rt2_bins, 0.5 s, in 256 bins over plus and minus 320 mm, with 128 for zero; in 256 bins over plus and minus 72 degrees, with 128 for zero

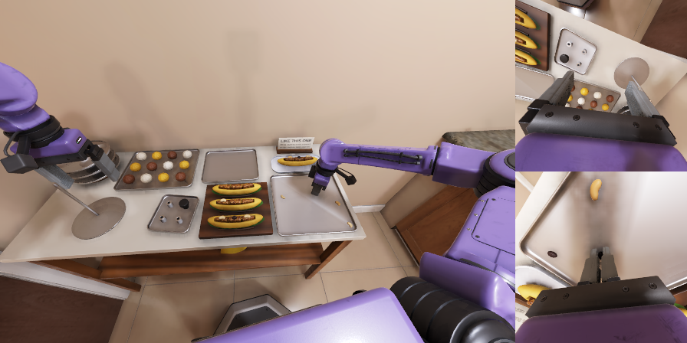R 472 -335 21, 0 0 -100, -78 63 0, 10. L 480 320 265, 0 0 -100, 0 100 0, 94. Base. Camera 127 -18 591, 65 -15 -75, -22 -98 0

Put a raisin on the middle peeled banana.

0 128 165 150 128 127 143 230 128 128 128 128 128 128 0 128 128 128
